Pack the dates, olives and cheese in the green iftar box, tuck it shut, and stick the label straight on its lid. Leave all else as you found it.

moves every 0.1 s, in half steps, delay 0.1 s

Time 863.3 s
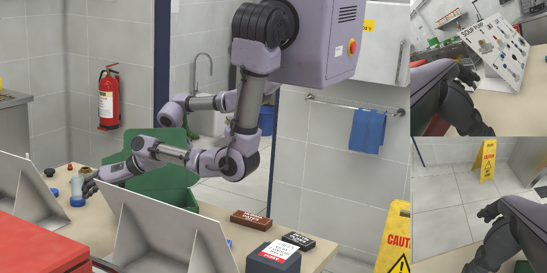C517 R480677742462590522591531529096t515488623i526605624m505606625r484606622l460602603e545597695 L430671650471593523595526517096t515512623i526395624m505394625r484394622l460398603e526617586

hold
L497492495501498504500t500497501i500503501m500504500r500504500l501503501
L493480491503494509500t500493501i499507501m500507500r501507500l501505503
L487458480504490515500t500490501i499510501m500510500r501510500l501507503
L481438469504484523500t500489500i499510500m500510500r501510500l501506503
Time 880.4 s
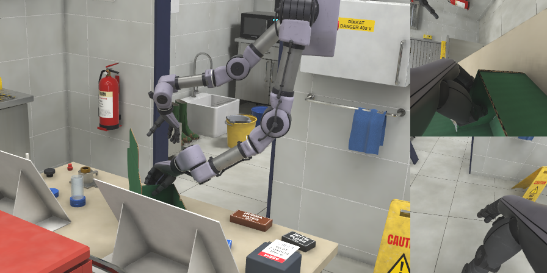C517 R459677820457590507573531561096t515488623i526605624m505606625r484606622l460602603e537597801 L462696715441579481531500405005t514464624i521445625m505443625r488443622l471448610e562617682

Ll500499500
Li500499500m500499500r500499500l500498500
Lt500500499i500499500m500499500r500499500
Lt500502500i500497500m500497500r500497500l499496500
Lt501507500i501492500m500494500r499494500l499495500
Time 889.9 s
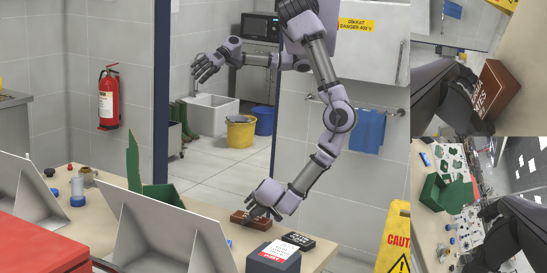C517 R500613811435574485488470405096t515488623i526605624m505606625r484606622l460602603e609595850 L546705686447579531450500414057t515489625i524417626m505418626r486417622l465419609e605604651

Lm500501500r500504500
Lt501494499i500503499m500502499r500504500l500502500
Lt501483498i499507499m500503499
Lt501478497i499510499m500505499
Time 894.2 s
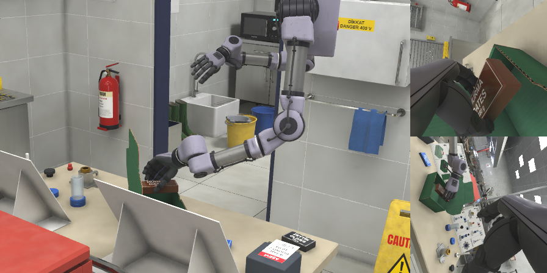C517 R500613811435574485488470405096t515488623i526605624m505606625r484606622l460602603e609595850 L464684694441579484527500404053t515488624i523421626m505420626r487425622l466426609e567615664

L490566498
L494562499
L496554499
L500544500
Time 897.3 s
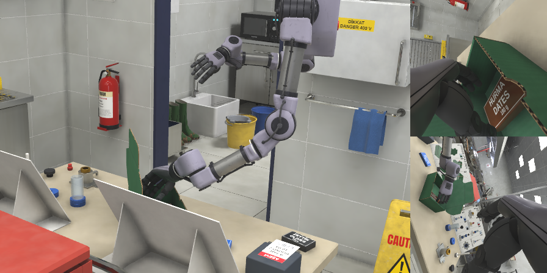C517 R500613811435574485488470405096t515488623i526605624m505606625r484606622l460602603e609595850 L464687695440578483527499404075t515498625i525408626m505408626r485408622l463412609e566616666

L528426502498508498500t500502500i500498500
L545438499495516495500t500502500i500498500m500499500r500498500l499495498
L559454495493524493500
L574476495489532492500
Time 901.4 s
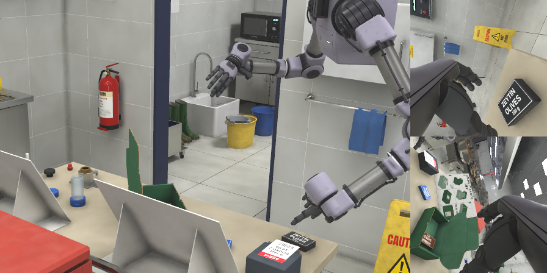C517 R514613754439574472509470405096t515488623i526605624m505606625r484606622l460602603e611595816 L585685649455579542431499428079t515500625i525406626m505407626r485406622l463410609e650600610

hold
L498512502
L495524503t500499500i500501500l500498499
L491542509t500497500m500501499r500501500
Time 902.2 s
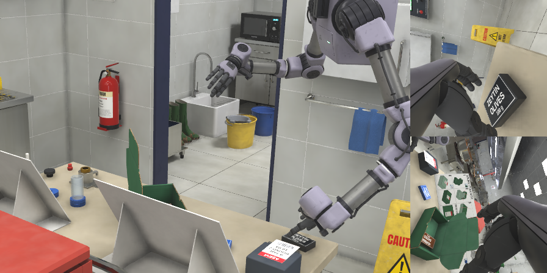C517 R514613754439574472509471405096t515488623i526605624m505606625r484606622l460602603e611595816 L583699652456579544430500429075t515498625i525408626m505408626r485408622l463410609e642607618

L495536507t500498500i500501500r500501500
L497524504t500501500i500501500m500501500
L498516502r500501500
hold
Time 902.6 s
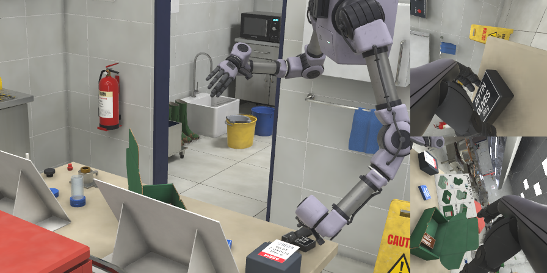C517 R514613754439574472509471405096t515488623i526605624m505606625r484606622l460602603e611595816 L582705653456579544430500429072t515496625i524409626m505409625r485409622l463409609e638610621

L500502500
Lt500499500i500501500m500502500r500501500l500501500
Lt500496500i500505500m500505500r500505500l501504501
Lt500493500i499508500m500508500r501508500l501507501
Lt500490500i499511500m500510500r501510500l502509500
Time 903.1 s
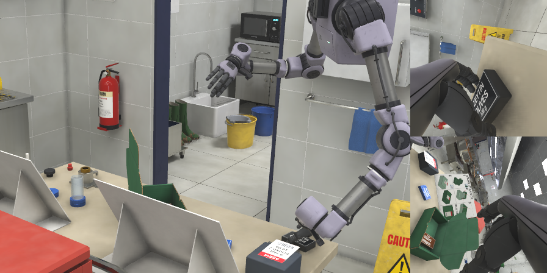C517 R514613754439574471509470405096t515488623i526605624m505606625r484606622l460602603e611595816 L582705653457579544430501429064t515493625i524413625m505414625r486414622l464414609e637610621

Lt500490500i499511500m500505500r501510500l502510500
Lt500502500i500505500m500505500r500505500l501503500
Lt500501500i500501500m500501500r500504500l501504500
Lt501492499i500503499m500502499
Lt501483498i499508499m500504499r500502500
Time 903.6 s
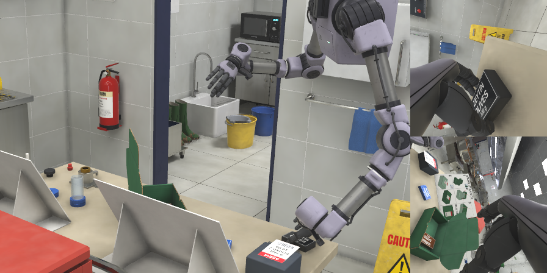C517 R514613754439574471509470405096t515488623i526605624m505606625r484606622l460602603e611595816 L582705653457579543430500429054t515489625i523420625m505420625r487424622l466424609e637610621

Lt501480497i499510499m500506499
hold
Lt501480497i499513498m500509498r500503500l500502500
hold
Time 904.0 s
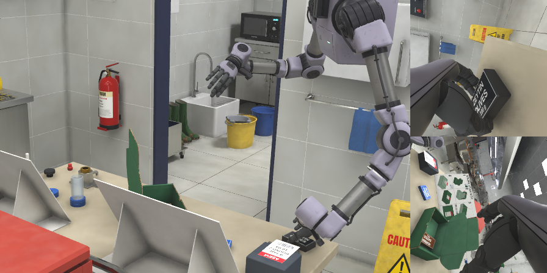C517 R514613754439574471509470405096t515488623i526605624m505606625r484606622l460602603e611595816 L582705653457579543430500429051t514486624i523421625m505420625r487426622l466426609e637610621

Lt502481497
Lt502480497l500501500
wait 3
L498500502
hold
hold
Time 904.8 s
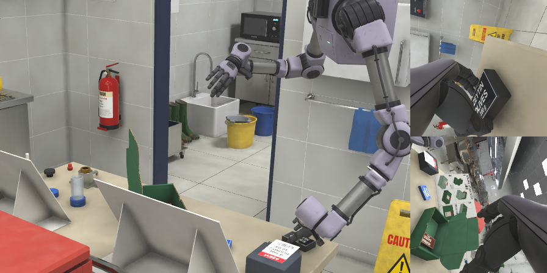C517 R514613754439574471509470405096t515488623i526605624m505606625r484606622l460602603e611595816 L582705653457579543430500429051t514487624i523421625m505420625r487427622l466427609e637610621

hold
L502492498
L503482496
L506464491
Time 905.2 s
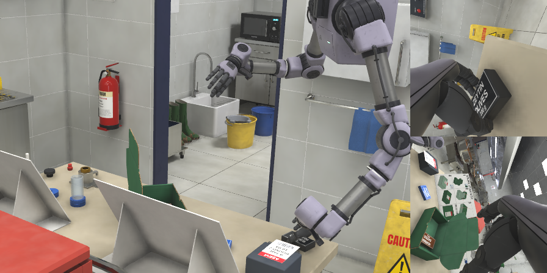C517 R514613754439574471509470405096t515488623i526605624m505606625r484606622l460602603e611595816 L582704653457579543430500429051t514487624i523421625m505420625r487427622l466427609e638609620

L510448487500500502500
L514432486
L514428486
L510438489
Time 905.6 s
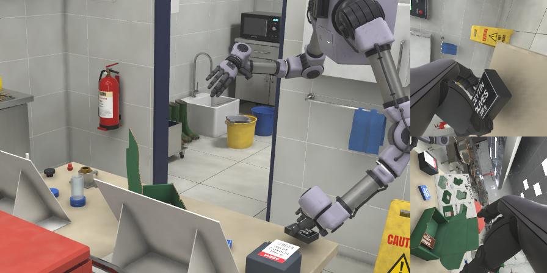C517 R514613754439574471509470405096t515488623i526605624m505606625r484606622l460602603e611595816 L584693651456579543430499429051t514487624i523421625m505420625r487427622l466427609e647603614

L507456495
L504478499
hold
hold
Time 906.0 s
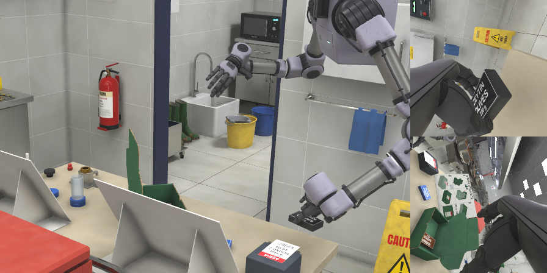C517 R514613754439574471509470405096t515488623i526605624m505606625r484606622l460602603e611595816 L585685649456579543430500429051t514487624i523421625m505420625r487427622l466427609e650600610

hold
B501499500
B506495505
B516487514
B528479525
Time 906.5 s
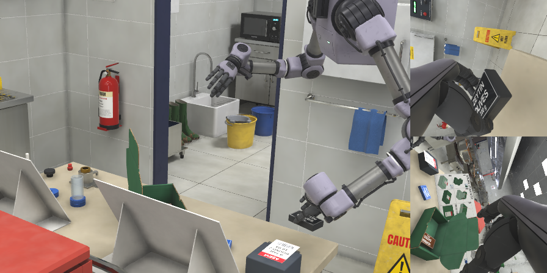C517 R512614754440574471509470405096t515488623i526605624m505606625r484606622l460602603e607595818 L585685650456579543430500428051t514487624i523421625m505420625r487427622l466427609e649600613

L495500503 B538472533
B546466540
B550463544
B552462546
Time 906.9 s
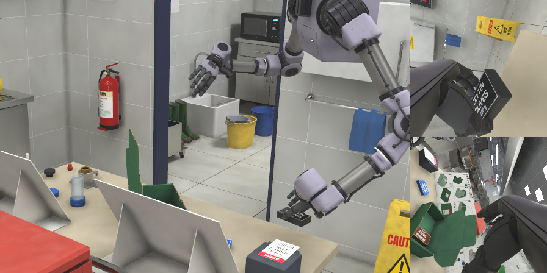C517 R487613755443574464520471407096t515488623i526605624m505606625r484606622l460602603e576595828 L571685660451579538439500421051t514487624i523421625m505420625r487427622l466427609e640600629

B550464544
B544467539
B536472533
B526481524
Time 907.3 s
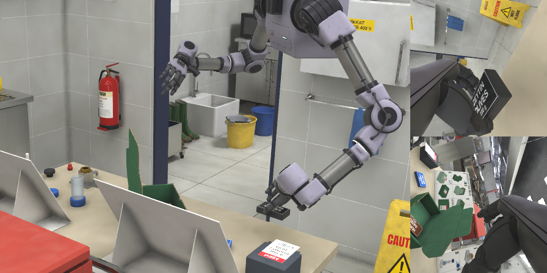C517 R462613752448574458531471410096t515488623i526605624m505606625r484606622l460602603e543595835 L556685668447578532448500414051t514487624i523421625m505420625r487427622l466427609e629600645

Lt503480497 B515490514
hold
hold
hold
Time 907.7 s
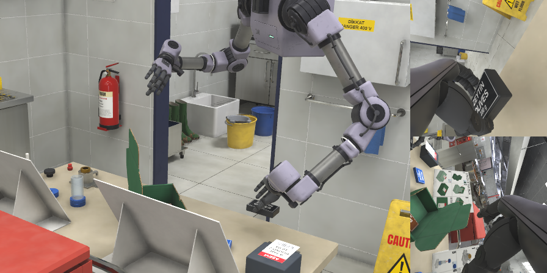C517 R458613751449574457533470410096t515488623i526605624m505606625r484606622l460602603e536595836 L554685669446579530451500413051t515487624i523421625m505421625r487427622l466427609e627600648

hold
hold
hold
L486500502498496500500
L467500503496492497500
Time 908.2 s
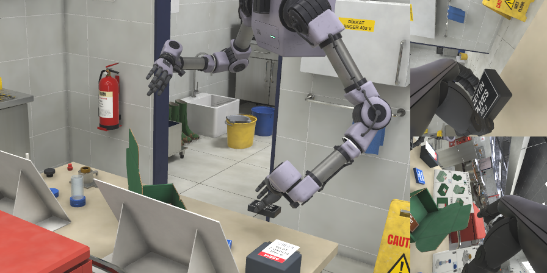C517 R458613751449574457533470410096t515488623i526605624m505606625r484606622l460602603e536595836 L554685668446579530451500413051t515487624i523421625m505421625r487427622l466427609e626600648

L439498502494486497500
L418498503494480497500
L400494504492474497500
L396488506492472497500
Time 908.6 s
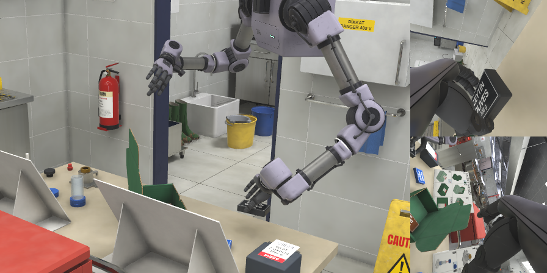C517 R458613751449574457533471410096t515488623i526605624m505606625r484606622l460602603e536595836 L540685669445581521461497408051t515487624i523421625m505421625r487427622l466427609e619606651

L394482505494470499500
L396478506496470499500
L394474503498470500500
L398468502500472502500
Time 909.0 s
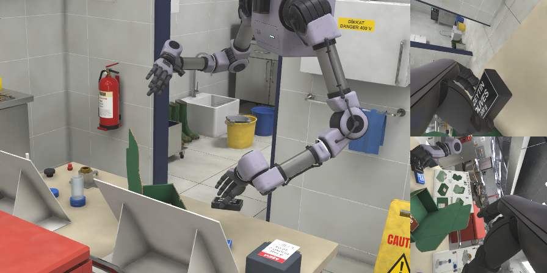C517 R458613751449574457533471410096t515488623i526605624m505606625r484606622l460602603e536595836 L515681670443582504484493402051t515487624i523421625m505421625r487427622l466427609e608612656

L400464502499472504500t501480497m500508499
L400464504501470504500
L398472504503470505500
L402486505503472505500
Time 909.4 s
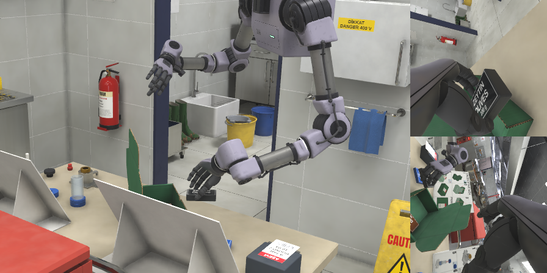C517 R458613751449574457533471410096t515488623i526605624m505606625r484606622l460602603e536595836 L497675670442581494502494400051t515487624i523421625m505421625r487427622l466427609e597615661

L399504508505472505500
L401520511507474505500
L411538512505480505500
L423554512503486505500
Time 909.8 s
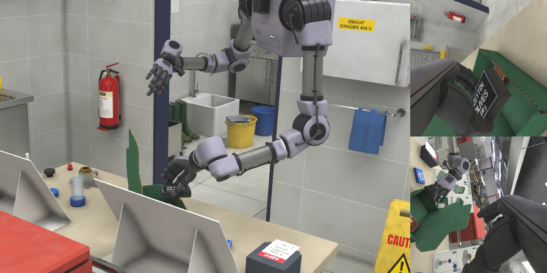C517 R458613751449574457533471410096t515488623i526605624m505606625r484606622l460602603e536595836 L477677672441580486521499402051t515487624i523421625m505421625r487427622l466427609e580618666

L446570508501492504500
L467582503502496502500
L484584499500498500500
L492576499
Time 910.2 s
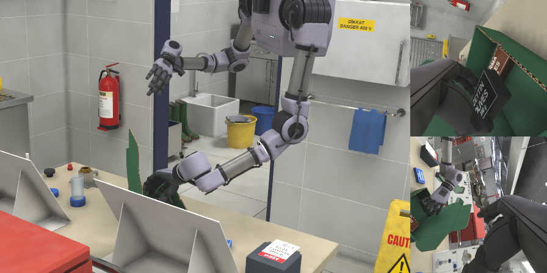C517 R458613751449574457533471410096t515488623i526605624m505606625r484606622l460602603e536595836 L466691673440579484527501404051t515487624i523421625m505421625r487427622l466427609e566617668

L498564498
L503546496
L504530499
L502518500t500485498i499509499m500506499
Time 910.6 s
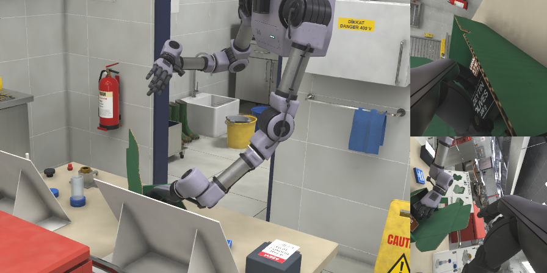C517 R458613751449574457533471410096t515488623i526605624m505606625r484606622l460602603e536595836 L465703673441579484527501404051t515487624i523421625m505421625r487427622l466427609e558615667

Lt500495500i500503500m500502500
Lt500501500i500499500m500499500
Lr500499500l500499500
Li500499500m500499500r500498500l500498500
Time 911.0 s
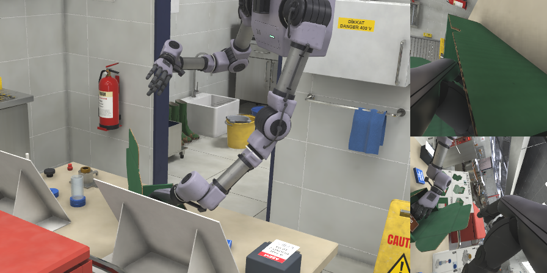C517 R458613751449574457533470410096t515488623i526605624m505606625r484606622l460602603e536595836 L465704673441579484527500404055t515489624i524419625m505419626r487426622l466425609e558615667

Lt500501500i500499500m500499500r500498500
Lt500503500i500497500m500497500r500496500l499496500
Lt500507500i501493500m500494500r499492500l498492500
Li501491500m500494500r499488500l498488500
Lt501503500i501491500m500495500r499490500
Lm500496500
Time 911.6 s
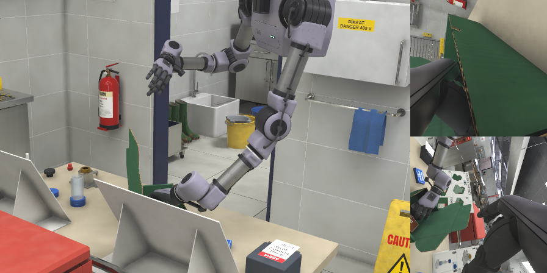C517 R458613751449574457533470410096t515488623i526605624m505606625r484606622l460602603e536595836 L465704673441579484527500404068t515495624i524411625m505413626r486414622l464413609e558615667

Lt500499500l500499500
hold
Li500499500
Li500501500
Lm500499499
hold
Li500502500
Lm500499500
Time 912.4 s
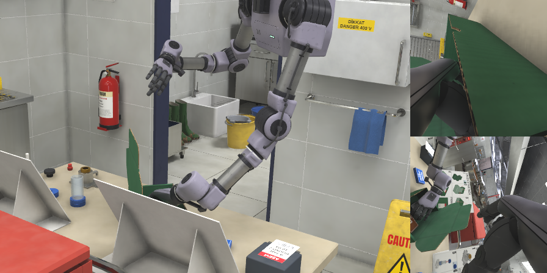C517 R458613751449574457533470410096t515488623i526605624m505606625r484606622l460602603e536595836 L466704673441579484527500404069t515494624i524410625m505412625r486412622l463412609e558615667

L500496500t500502500i500500501m500497500r500498500l500498499
L500486500i500499500m500496500
L500468500i500501500m500497501r500498500
L502448500i500501500m500500501l500500501
L508432501m500502500l500502501
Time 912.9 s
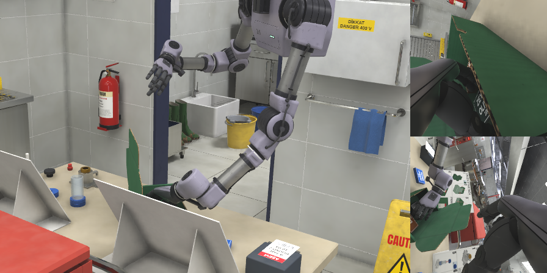C517 R458613751449574457533470410096t515488623i526605624m505606625r484606622l460602603e536595836 L466698673441579484527500404072t515496624i524410626m505408625r485410622l463410609e563616668

L514418502l500501500
L525418496498502500500t500502500i500498500m500499500r500498500l500498499
L537426484496506501500
L556446468494514501500t500503500i500497500m500497500r500497500l499494498
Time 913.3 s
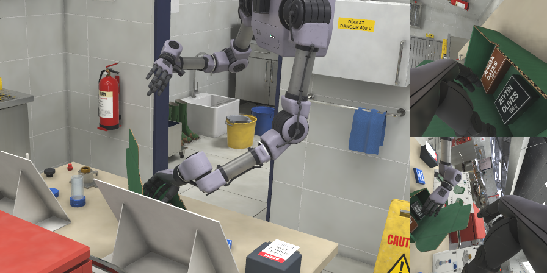C517 R458613751449574457533470410096t515488623i526605624m505606625r484606622l460602603e536595836 L470684672441579483526499403073t515497624i524409626m505409625r485409622l464413610e577618667

L570468454494520501500
L582482444492526501500t500502500i500498500m500498500r500498500
L588490445492530501500
L590496445494532499500
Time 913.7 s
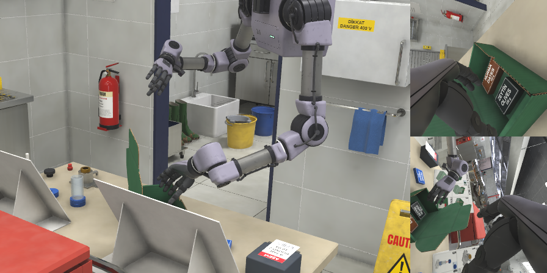C517 R458613751449574457533470410096t515488623i526605624m505606625r484606622l460602603e536595836 L486677662437577489509493401078t515500624i525406626m505406625r485406622l462407608e590616657

L589506449497530495500
L585520451501524492500
L583532448504520488500
L579536446506518487500
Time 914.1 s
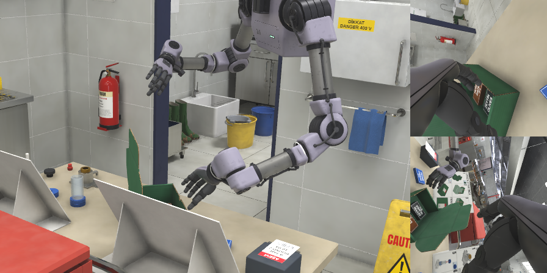C517 R458613751449574457533470410096t515488623i526605624m505606625r484606622l460602603e536595836 L502679653439580499492492401079t514500624i525406626m505406625r485406622l462407608e599611645

L573530447508514487500
L562520455508510489500
L546514465506508491500
L525508480
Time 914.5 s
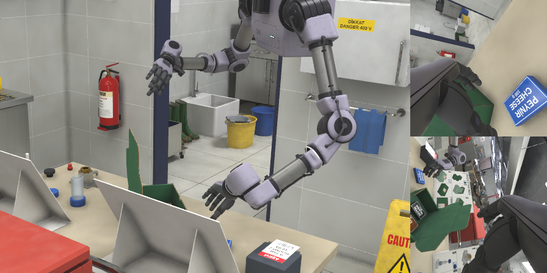C517 R458613751449574457533470410096t515488623i526605624m505606625r484606622l460602603e536595836 L518685642447584510481499402079t515500624i525406626m505406625r485406622l462407608e601608638

L509504491
hold
L500500500
hold
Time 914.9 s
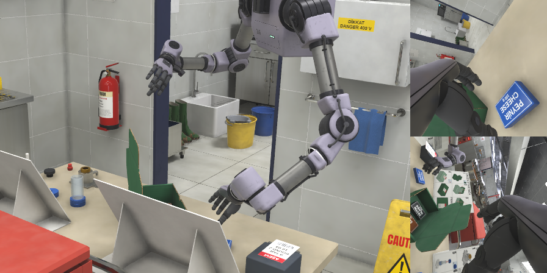C517 R458613751449574457533470410096t515488623i526605624m505606625r484606622l460602603e536595836 L519686641448585510481499402079t515500624i525406626m505406625r485406622l462407608e601608637

hold
hold
L502500500
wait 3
L496512499
L492524499m500501500r500501500
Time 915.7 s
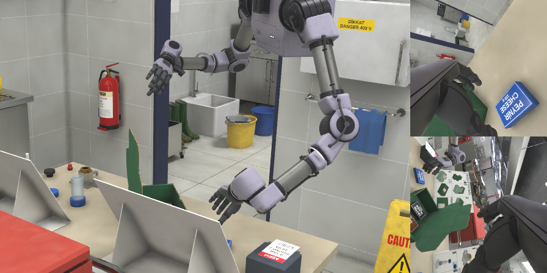C517 R458613751449574457533470410096t515488623i526605624m505606625r484606622l460602603e536595836 L519686641448585510481499402079t515500624i525406626m505406625r485406622l462407608e601608637

L486542502500502500500t501497500
L480554501t501492501i500503500m500502500r500503500l500502501
L479560505t500498500i500502500m500502500r500502500
L481556505t500499500i500501500m500501500r500502500
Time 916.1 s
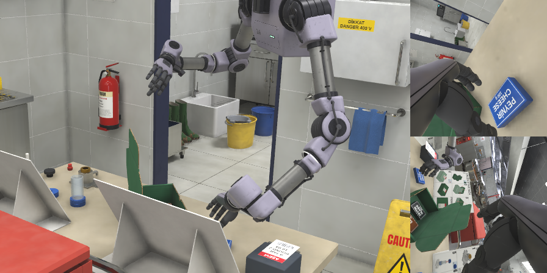C517 R458613751449574457533471410096t515488623i526605624m505606625r484606622l460602603e536595836 L515697642448585511480500402072t515495625i525408626m505408625r485408622l463409608e591611640

L489546504500502498500t500493500i500503500m500503500
L491536503t500501500i500502500m500501500
L496524501t500496500i500502500m500502500
L498516502t500505500i500499500m500499500
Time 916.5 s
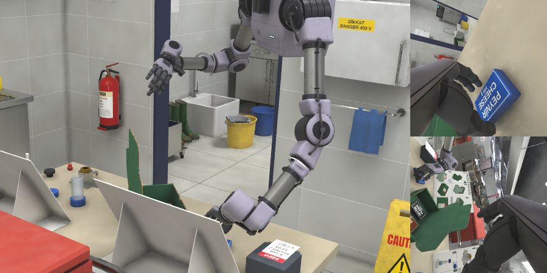C517 R458613751449574457533471410096t515488623i526605624m505606625r484606622l460602603e536595836 L514705642448585511479500402068t515494625i524410626m505410625r485409622l463409608e583613642

Lm500499500
hold
hold
Lt500499500i500502500m500504500r500503500l501503501
Lt500495500i499506500m500507500r501506500l501506501
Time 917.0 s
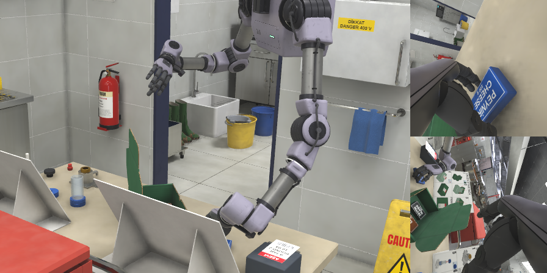C517 R458613751449574457533470410096t515488623i526605624m505606625r484606622l460602603e536595836 L513705643449585512479500402071t515496625i524410626m505411625r485411622l463411609e582613642

Lt500492500i499509500m500510500r501509500l502509501
Lt500491499i499511500m500510500r501510500l502509500
Lt500492499i499511500m500505500r500505500l501503500
Lt500503500i500504500m500505500r500505500l501503500
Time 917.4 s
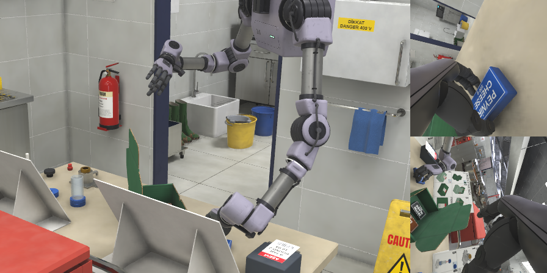C517 R458613751449574457533470410096t515488623i526605624m505606625r484606622l460602603e536595836 L513705643449585512479501402054t515488624i523420626m505420626r486421622l465420610e582613642

Li500505500m500500499l501503500
Lt500492499i500503499m500502499r500504500l501505500
Lt501482498i499507499m500503499
Lt501477497i499509499m500505500
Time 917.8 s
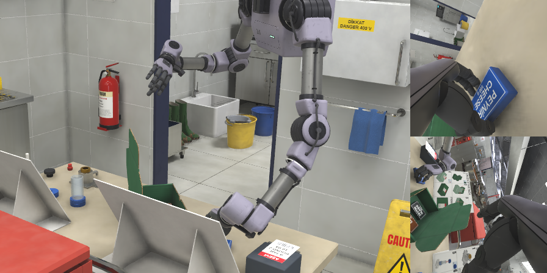C517 R458613751449574457533470410096t515488623i526605624m505606625r484606622l460602603e536595836 L513705643449585512479500402052t515488624i523421625m505421625r487425622l466425610e582613642

Lt501481498i499511499m500506499
Lt501480497i499513498m500509498r500503500l500502500
hold
hold
L502492498
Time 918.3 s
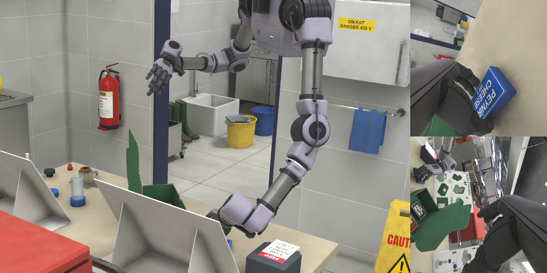C517 R458613751449574457533470410096t515488623i526605624m505606625r484606622l460602603e536595836 L513705643449585511479500402051t515487624i523421625m505421625r487428622l466427610e582613642

L505480497
L509458493500498502500
L511436494
L510422502498498502500
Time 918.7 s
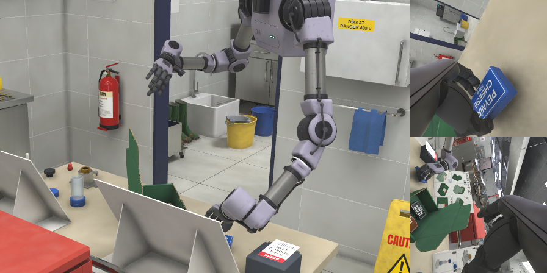C517 R458613751449574457533470410096t515488623i526605624m505606625r484606622l460602603e536595836 L515698642448585511480500402051t515487624i523421625m505421625r487428622l466427610e590611640

L496418514498498502500
L470428534495494503500
L444440546493490505500
L424448555493486509500
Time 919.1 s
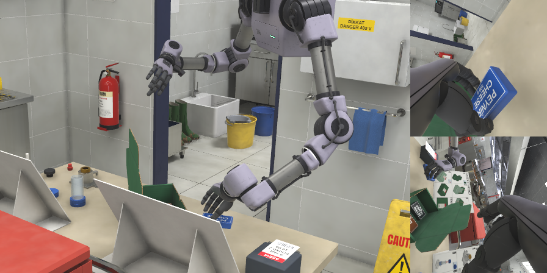C517 R458613751449574457533470410096t515488623i526605624m505606625r484606622l460602603e536595836 L508681649445584503485494401051t514487624i523421625m505421625r487428622l466427610e598610641

L415452553494484509500
L413460551497480508500t503480497
L412468547499474506500
L409484548502470500500
